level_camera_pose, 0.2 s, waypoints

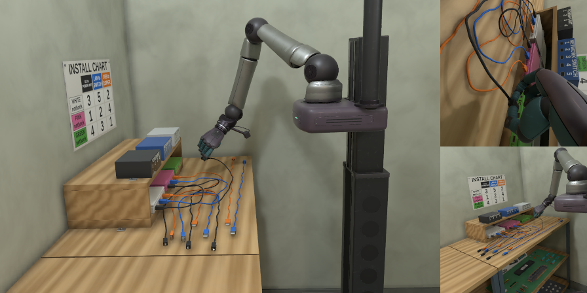R -87 426 1640, -54 83 17, -30 0 -95, 1, tips 17 34 106, 20 56 108, 7 45 62, -10 43 56, -22 42 50. Base. Camera 496, -1 22 97, 100 5 0
R478607660446583517470500405001t500500500i500500500m500500500r500500500l500500500 B500500500

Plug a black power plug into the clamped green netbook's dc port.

R473608655444583506488499401000t501505498i500494497
